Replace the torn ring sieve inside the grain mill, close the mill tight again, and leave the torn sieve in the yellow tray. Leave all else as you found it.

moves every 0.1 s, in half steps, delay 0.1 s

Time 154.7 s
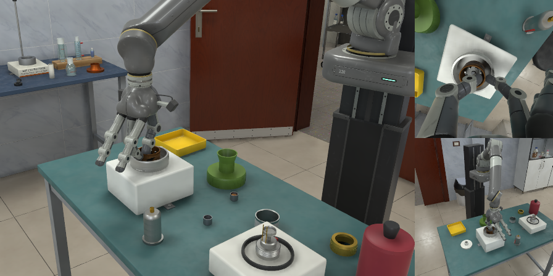C524 R460624508500600500453500412005t500485676i530625657m500513678r470624657e539498526

Rt500505500m500494500
Rt500502499i500500501m500496498
Rt500505497i500495504m500490495r500496504
Rt500509495i500493506m500485492r500493506
Rt500510495i500490509m500484492r500493506
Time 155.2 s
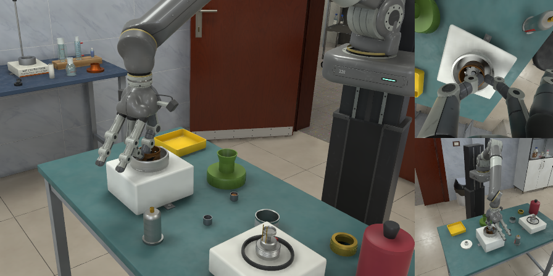C524 R460624508500600500453500412000t500488675i530618662m500509678r470621660e539498526

Rt500509496i500493505m500487494r500492506
Rt500505498i500494504m500492497r500492506
Rt500504499i500494504m500494498r500492506
R500496500i500493504r500492505
R500492500r500493504
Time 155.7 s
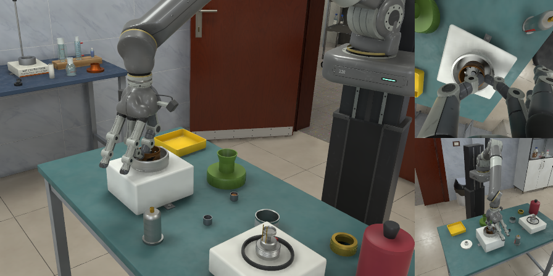C524 R460624508500600500453500412000t500488675i530608670m500510678r470610669e539498526

R500486500i500496503r500495503
R500476500i500495502r500494503
R500454500i500497502r500494503
R502436501i500500499
R503436508500498500500t500505498i500498501m500492497r500495502
